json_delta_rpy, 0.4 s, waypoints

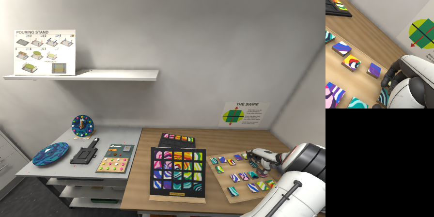R 515 -481 47, 1 -1 -100, 99 14 0, 28, tips 23 32 154, 23 101 156, 9 62 105, -14 57 94, -30 55 85. Base. Camera 32 156 792, 87 2 -50, 3 -100 0

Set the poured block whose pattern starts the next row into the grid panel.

{"arm": {"position": {"x": -32.7, "y": -46.9, "z": -16.5}, "rotation": {"roll": -0.2, "pitch": -0.1, "yaw": 2.0}, "thumb": {"thumb_x": -0.1, "thumb_y": -0.1, "thumb_z": -0.1}, "index": {"index_x": -0.2, "index_y": 0.0, "index_z": -0.1}, "middle": {"middle_x": 0.0, "middle_y": 0.0, "middle_z": 0.1}, "ring": {"ring_x": 0.0, "ring_y": 0.1, "ring_z": 0.0}, "little": {"little_x": -0.5, "little_y": 0.7, "little_z": -0.8}}, "base": {"forward": 0.1, "left": -0.2, "turn_left": 0.0}}
